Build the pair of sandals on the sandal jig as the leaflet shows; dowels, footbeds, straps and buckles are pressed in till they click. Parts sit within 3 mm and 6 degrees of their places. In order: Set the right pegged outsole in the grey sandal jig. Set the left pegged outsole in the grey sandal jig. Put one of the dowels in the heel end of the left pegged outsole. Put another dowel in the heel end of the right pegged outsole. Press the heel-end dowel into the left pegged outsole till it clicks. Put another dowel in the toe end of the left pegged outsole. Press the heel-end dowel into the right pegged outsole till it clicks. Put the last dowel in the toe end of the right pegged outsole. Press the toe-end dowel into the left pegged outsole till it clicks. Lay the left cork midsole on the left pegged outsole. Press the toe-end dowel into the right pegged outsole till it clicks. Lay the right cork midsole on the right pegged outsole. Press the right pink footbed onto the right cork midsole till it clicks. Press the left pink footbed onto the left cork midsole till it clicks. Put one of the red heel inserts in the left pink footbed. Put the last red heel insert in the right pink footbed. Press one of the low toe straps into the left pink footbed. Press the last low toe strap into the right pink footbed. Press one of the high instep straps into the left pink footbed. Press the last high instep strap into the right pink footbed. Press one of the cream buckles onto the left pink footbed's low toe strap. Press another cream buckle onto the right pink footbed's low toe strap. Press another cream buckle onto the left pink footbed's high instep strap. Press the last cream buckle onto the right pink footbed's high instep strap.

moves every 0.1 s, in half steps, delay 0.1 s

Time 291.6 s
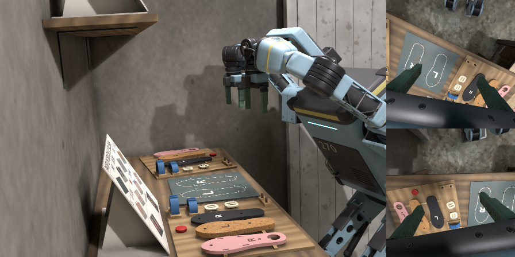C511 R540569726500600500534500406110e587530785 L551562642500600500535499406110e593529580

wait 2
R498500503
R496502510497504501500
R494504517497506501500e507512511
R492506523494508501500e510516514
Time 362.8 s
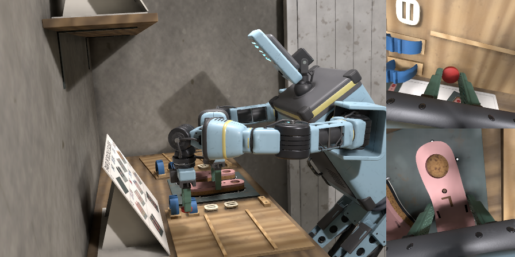C511 R513629640498600499512499401066e522580717 L489619573499600499515499401032e563567547

R499508502 L529496556
R499502502 L518500535
R500500500 L509500515
hold
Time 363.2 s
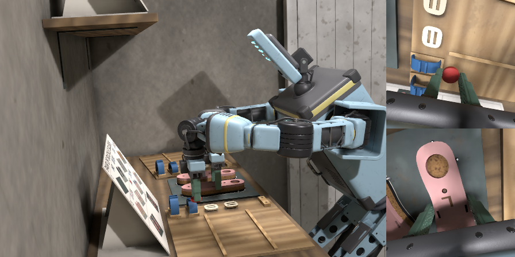C511 R513629640500600499512500401066e522580717 L494618583500600499515499401032e563567547

hold
hold
R500500500500500500512
hold
hold
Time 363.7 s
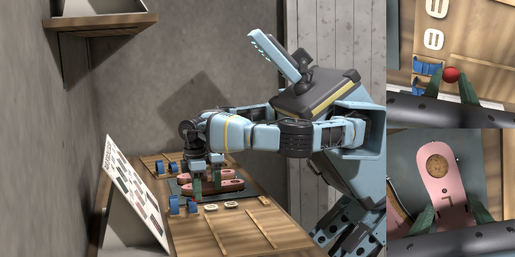C511 R513629640500600499512500401076e522580716 L495618583500600499515499401032e563567547

hold
R500494500
R500480500
R498462506500500500469 L503500507
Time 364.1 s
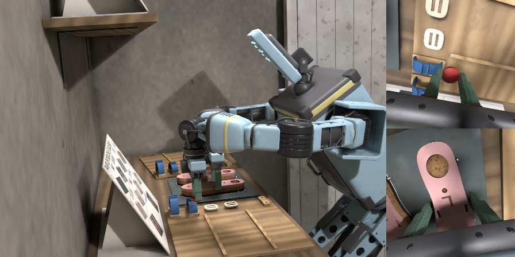C511 R513627640500600500512500401078e522580716 L495618583500600499515499401032e563567547

R500444519e497466517 L509500515
R501442543 L521500534
R503452570 L533500556
R502470594 L542500576e493490507
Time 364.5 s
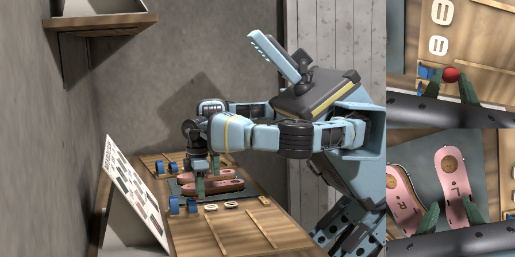C511 R513616649500600500512500401047e522574725 L499618590499600499515499401032e563567547

R501486607500498500500 L550502589501500498500e489486514
R502498610 L553500592
R502504610 L554500594
R504508609503500499500e525504603 L556502592
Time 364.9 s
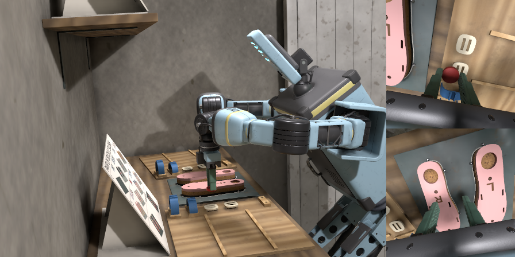C511 R513614672500600499513499401047e524575747 L510618610499600499515500401032e560565550

R503506611e532502603 L554500594
R503506611e540504601 L553500592
R503506611 L554502594
R502504610 L550502589
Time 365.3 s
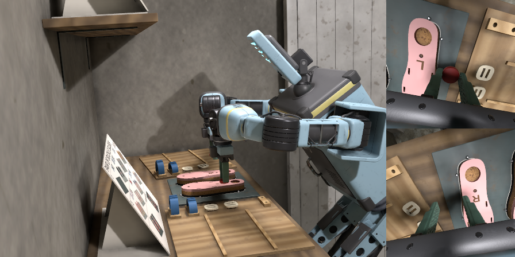C511 R514615696500600500513500401047e532576770 L522618630499600500515500401032e554563559

R502508610 L547506579
R502506610501498498500 L535508560
R503504611 L521512537
R503506608e578496575 L509512515
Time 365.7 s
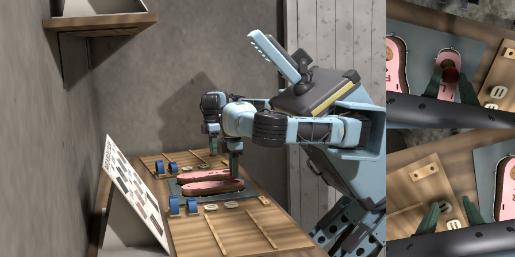C511 R515617717500600500514500401047e543577784 L530620643500600500515500401032e550563567

R503506608 L502508504
R502504610
R503504611502500501500
R503506611
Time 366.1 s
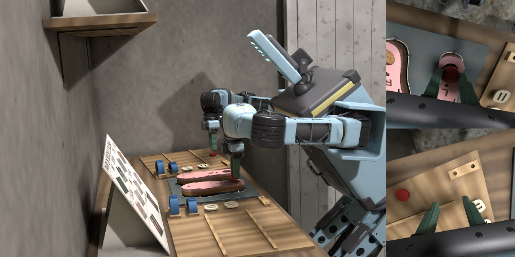C511 R516618744500600500514500401047e565577802 L531621644500600500515500401032e549564568

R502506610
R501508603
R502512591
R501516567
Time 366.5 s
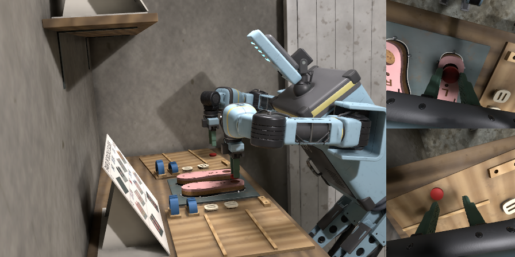C511 R516620766500600500514500401047e580576808 L531621644500600500515500401032e549564568

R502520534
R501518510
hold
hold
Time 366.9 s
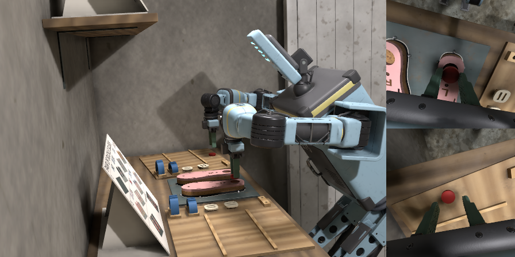C511 R517623771500600500514500401047e583576809 L531621644500600500515500401032e549564568

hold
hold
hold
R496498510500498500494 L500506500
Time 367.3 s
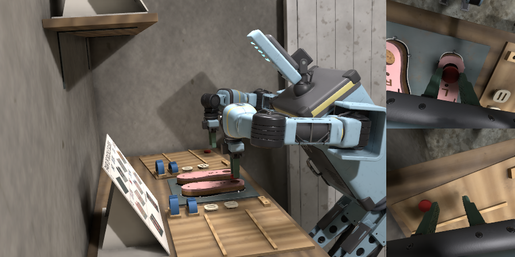C511 R517623771500600500514500401047e583576809 L531621644500600500515500401032e549564568

R493494519 L500512500
R486492536500498500500 L500514500
R482490548500498500500 L500514500e500498500
R481492552500498500500 L500514500e500500500
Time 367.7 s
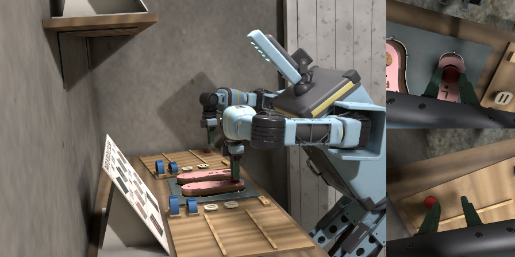C511 R514622776500600500516500401041e583576809 L531623644500600500515500401032e549565568

R483496546500498500500 L500510500
R489506529500498500500 L500510500
R495516508 L500512500
hold
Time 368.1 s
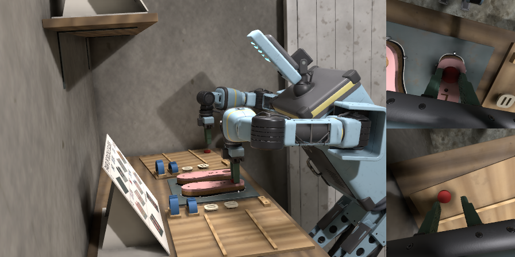C511 R511623784500600500517500401041e584576809 L531626644500600500515500401032e549566568

R500504500
hold
hold
L500502500499500502512
hold
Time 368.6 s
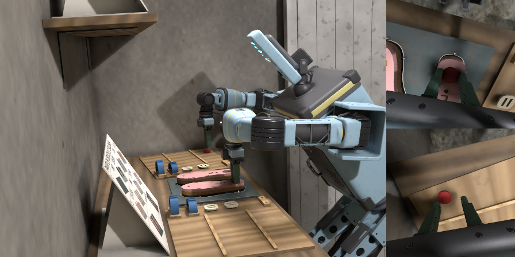C511 R511623784500600500517500401041e584576809 L531626644499600500515500401038e549566568

hold
hold
L499500502
R497500508500498500500 L498490499
R496500514500496500500 L494478494500500500538
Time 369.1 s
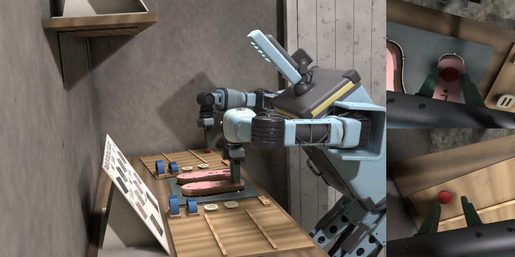C511 R511623784500600500517500402041e584576809 L531626644499600500515500401044e549566568

R495500518500494500500 L477466476
R494500517500494500500 L462460455
R496500510 L448468436
L437480427501500498500
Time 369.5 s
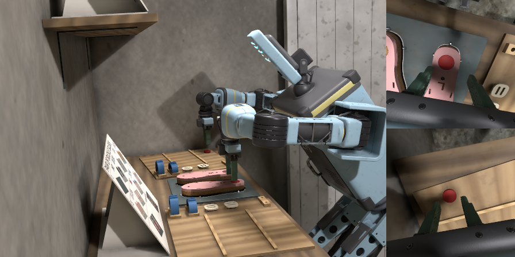C511 R510623788500600500521500402041e584576809 L525619637499600500515500401082e552563563

L433488420e521500466
L433494420e517500473
L433496420e515504476
L431498421e510504485
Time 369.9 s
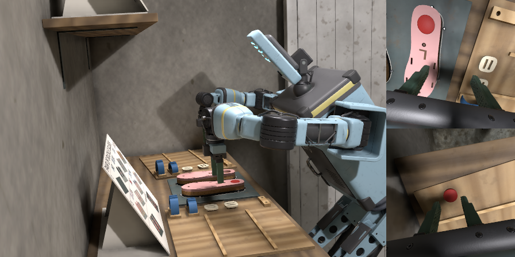C511 R510623788500600500521500402041e584576809 L512617622500600500515500401082e555564558

L430496420
L433498422
L442502430
L453506444
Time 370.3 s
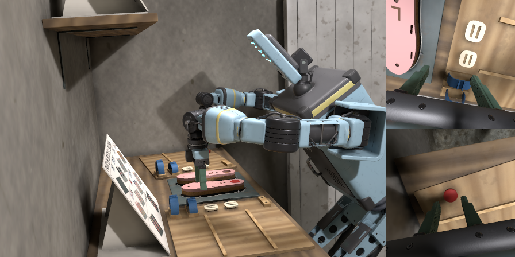C511 R510623788500600500521500402041e584576809 L495616603501600500515500401082e556565555

L469512466
L488518485
L498512496
hold
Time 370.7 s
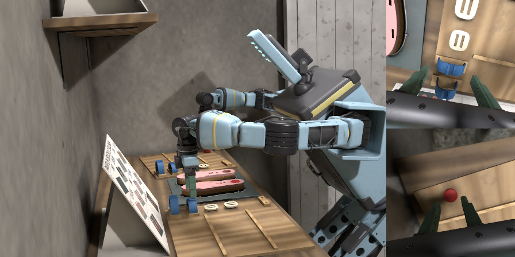C511 R510623788500600500521500402041e584576809 L490619597501600500515500401082e556567556

L499500502
hold
hold
hold
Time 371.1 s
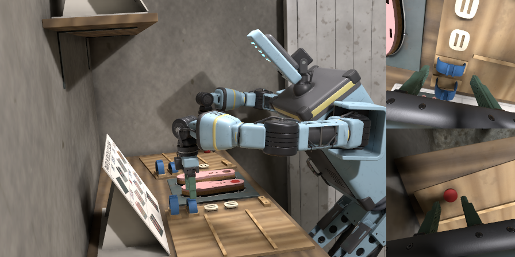C511 R510623788500600500521500402041e584576809 L490619597500600500515500401082e556567556

R499510502 L500508500
R499522502 L500518500
R499534502 L501530498
R500540500 L501534498e498510499
R500538500 L500536500e501508498
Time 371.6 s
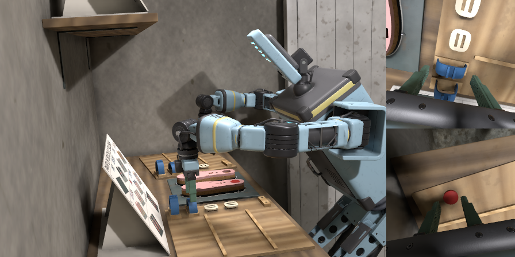C511 R510628788500600500521500402041e584576809 L490624597500600500515500401082e556570556

R500526500502498501500 L499534502
R500514500 L502530501
R500504500500500500500 L500524500
L501514498
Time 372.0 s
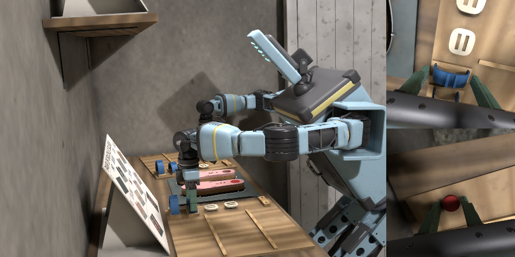C511 R510633788500600501522501402041e584577809 L490631597500600500515500401082e556572556

L500504500
hold
R500500500500500500484
hold
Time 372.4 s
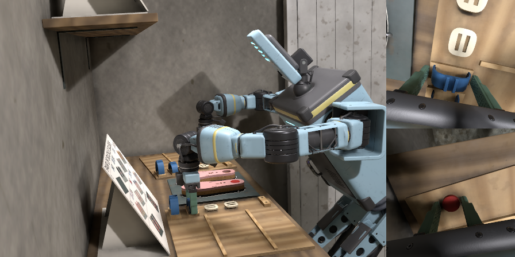C511 R510633788500600501522500402038e584577809 L490632597500600500515500401082e556572556

hold
hold
R500500500500500500492 L500500500500500500478
hold
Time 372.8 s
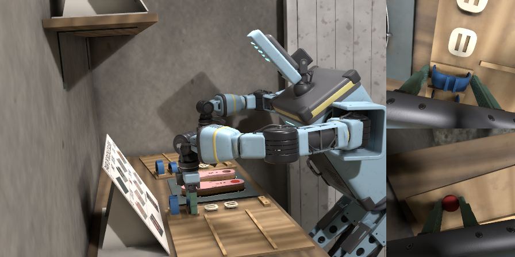C511 R510633788500600501522501402032e584577809 L490632597500600500515500401079e556572556

hold
hold
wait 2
R500486500 L502490501
R500470496 L501478506
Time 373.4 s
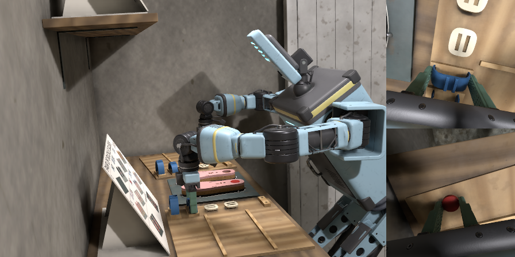C511 R510633788500600501522501402032e584577809 L490632597500600500515500401069e556572555

R503452483 L502462515
R507440467 L503456528
R510446440 L505456548
R511462415 L508462566
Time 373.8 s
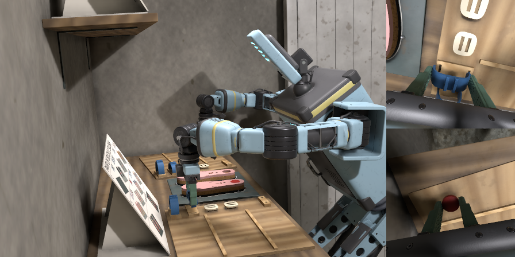C511 R511622783500600501522501402032e582576809 L491624601500600500515500401069e554568558

R513480397500502500500 L510476575e479482537
R514492391e455500486 L509486572e480484535
R516498389498502499500e447500479 L506492554
R516500389498502499500e442500475 L505498534
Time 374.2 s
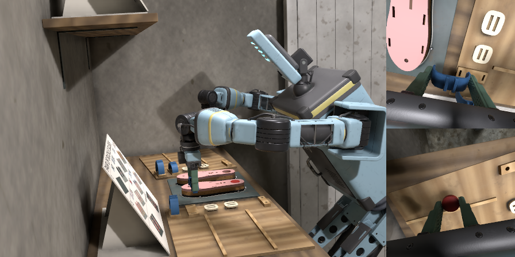C511 R514618761500600501521501402032e573576805 L493618617500600499515499401069e550565565

R517504388e437502469 L502500515
R515502386500502500500
R516502389500504500500
R516502389
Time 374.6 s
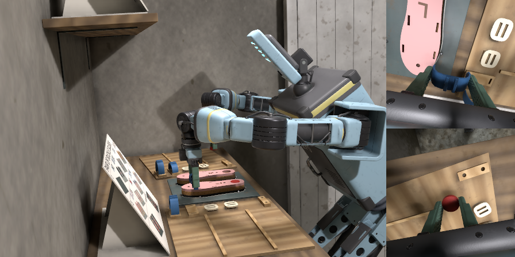C511 R517618736500600501519501402032e558577797 L493618620500600500515500401069e550565567

R517502388498502499500
R515502386498502499500e423496428
R516500389
R516500389500502500500
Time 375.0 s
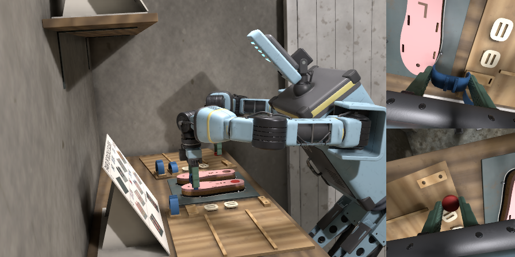C511 R520619715501600501517501402032e545578786 L493618620500600500515500401069e550565566

R516502389500502500500
R514502391499502502500
R513504397497502501500
R513506409e465498417
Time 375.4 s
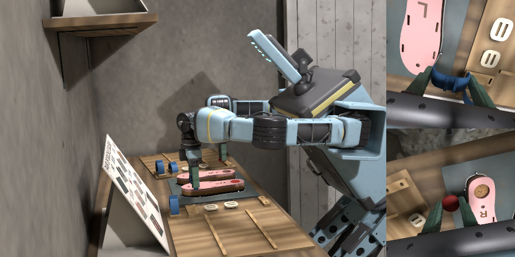C511 R524619688500600502516502401032e528578761 L493618620500600500515500401069e550565566

R510510440
R506512468
R500510488
hold
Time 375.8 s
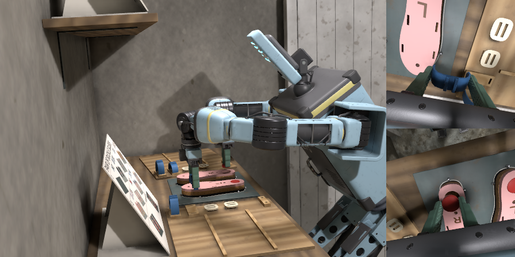C511 R525621677500600501515501401032e525578752 L493618620500600500515500401069e550565566

hold
hold
R502506501
R502512501
R500514500500502500500
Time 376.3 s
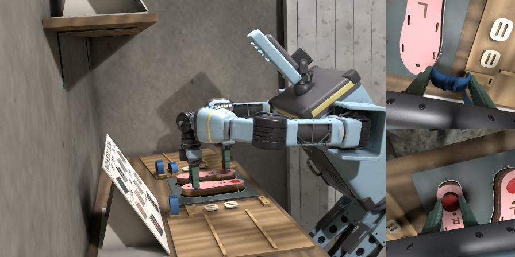C511 R525622677500600501516501401032e525579753 L493618620500600500515500401069e550565566

R499514502
R499512502
R500510500
R500510500
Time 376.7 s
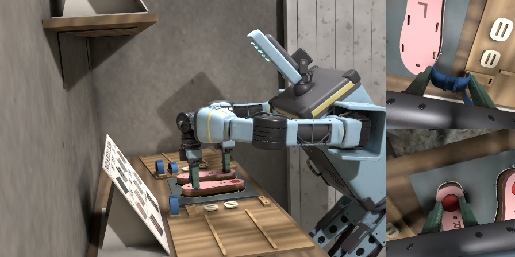C511 R525625677500600501515501401032e525581753 L493618620500600500515500401069e550565566

R500510500
R500506500
hold
R500504500
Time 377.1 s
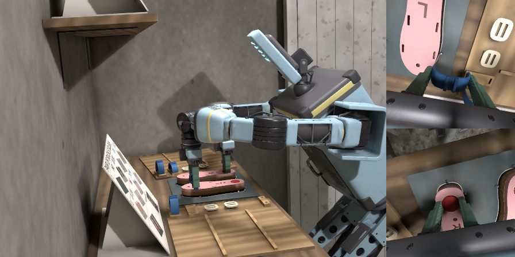C511 R525627677500600500515500401032e525581753 L493618620500600500515500401069e550565566

hold
R500504500500500500510
R500504500500500500508
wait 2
R499502502
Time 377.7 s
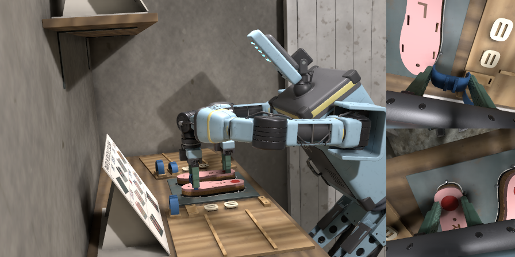C511 R525627677500600500515500401040e525582753 L493618620500600500515500401069e550565566

R498492503
R491478506502500501540
R472464518500498500540 L501500510
R449458532500496500533 L504500524
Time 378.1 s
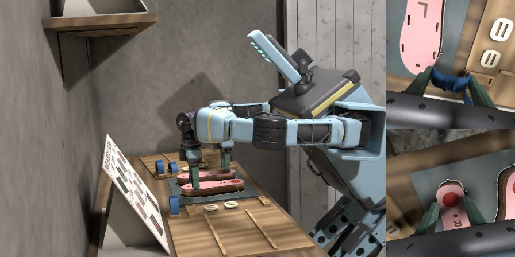C511 R523622678500600501515501401063e526579754 L493618620500600500515500401069e549565567

R428466547500494500500 L506500546
R416480554500494500500 L507498564
R410490557500492500500e513488532 L509500572
R407492557500492500500 L509504567502502501500
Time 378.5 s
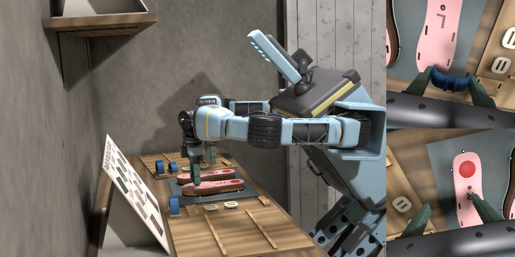C511 R505617689500600501520501402082e528577761 L495618633500600500515500401069e546565574

R409494558500492500500 L506510546
R409498558502490501500 L502514523
R408498556502490501500
R411498555499492502500
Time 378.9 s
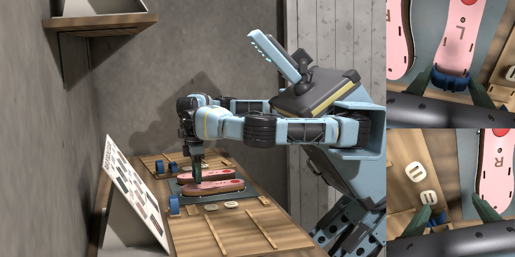C511 R485616702501600501527501404082e529576763 L496620639500600500514500401069e545566578

R420502551499494502500 L500500500
R434506541502496501500
R459514524
R483518508
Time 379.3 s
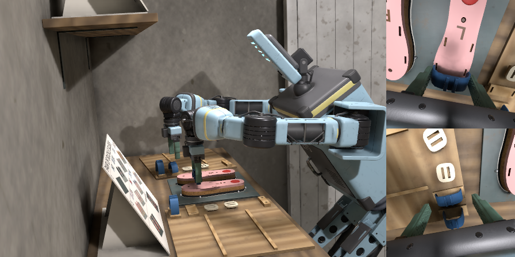C511 R472617711501600501530500405082e528576762 L496620639500600500514500401069e545566578

R496514502
hold
hold
hold
R498510499 L500506500
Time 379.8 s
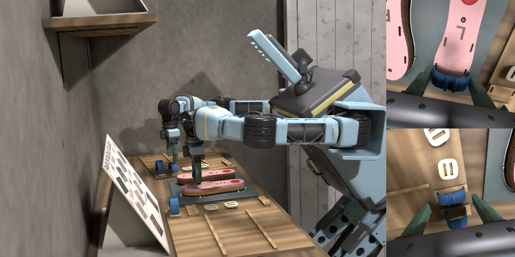C511 R471619712500600501530501405082e528577761 L496620639500600500514501401069e545566578

R499520497e502500504 L500514500
R499528497e502506504 L500516500e499502502
R498530499 L500514500500498500500
R500536500 L500510500
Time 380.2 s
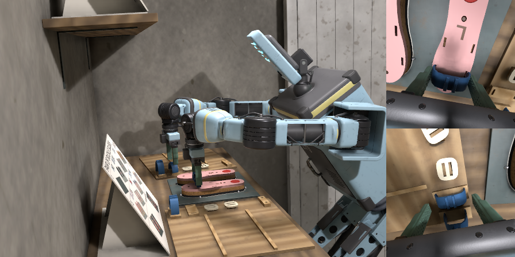C511 R471625711500600501530501405082e528578761 L496623639500600500515501401069e545567578

R500536500 L500512500
R500532500 L498512499
R500522500 L500512500
R500512500 L500508500
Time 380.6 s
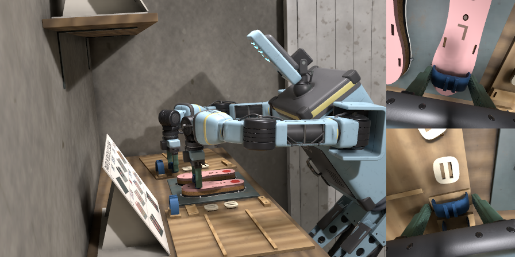C511 R471631711500600501530501405082e528582761 L496626639500600500515500401069e545569578

R500504500
hold
R500500500499500502479
hold
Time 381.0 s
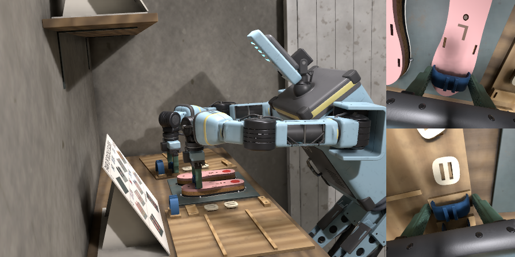C511 R471632711500600501530501405080e528582762 L496626639500600500515500401069e544569578

hold
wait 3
R499490497 L501514498
R502478494 L501524498
R507462485 L502532497
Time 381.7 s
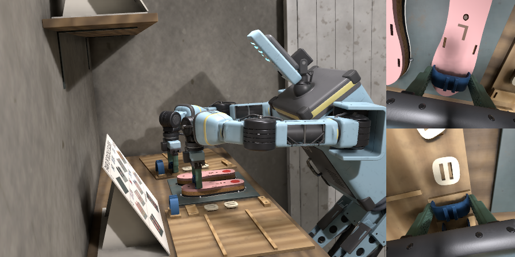C511 R471630711499600501530501405069e529581762 L496626639499600500515501401069e545569578

R512456474501502498500 L502536497
R520458453501504498500 L502536497
R530466434500506500500e490480475 L502534497
R534478427500508500500e489484469 L502526497
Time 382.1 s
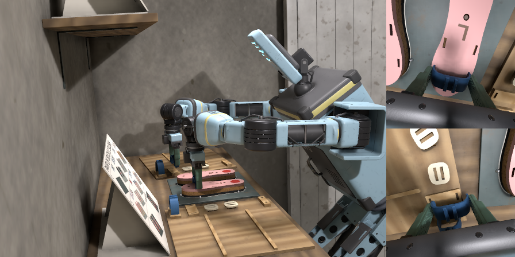C511 R474622705500600501528501404069e527578759 L496626639499600500515501401069e545569578

R532488430500508500500e488490466 L501516498
R523496448500506500500 L501510498
R513498468498504499500 L500504500
R504498486498502499500 L500502500
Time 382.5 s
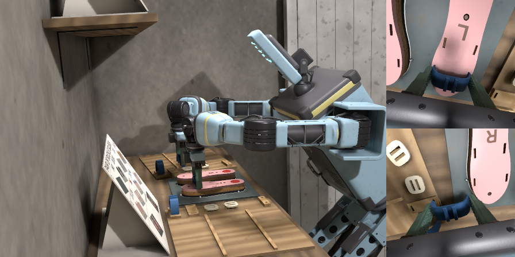C511 R481619691499600501523501403069e525576752 L496626639499600500515501401069e545569578

R502500497
hold
hold
L500502500499500497511
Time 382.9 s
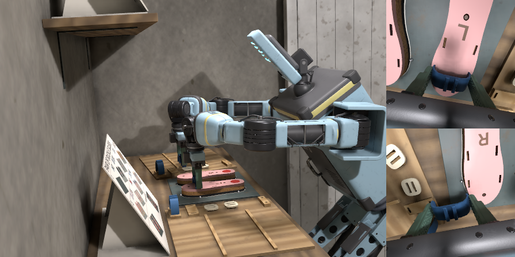C511 R482618690499600501522501402069e525576752 L496626639499600500515500401069e545569578

hold
hold
hold
L500498500
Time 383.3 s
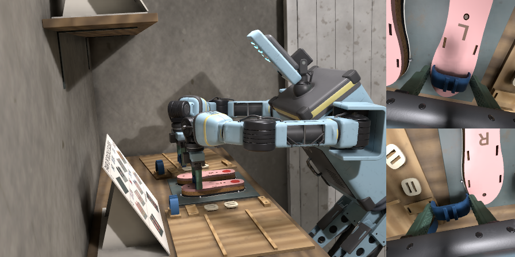C511 R482619690500600501522501402069e525576752 L496626639500600500515500401080e544569578

L500488500
L500474500
L501454498
R501500498 L497438493500500500490e506464499
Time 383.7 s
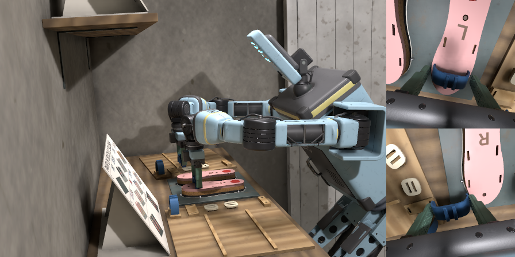C511 R482619690500600501522501402069e525576752 L496622639500600500515500401080e545567578

R505500489 L488440474
R510500476500502500500 L480452452
R521500456500504500500 L469472429
R530500441500506500500 L461488412
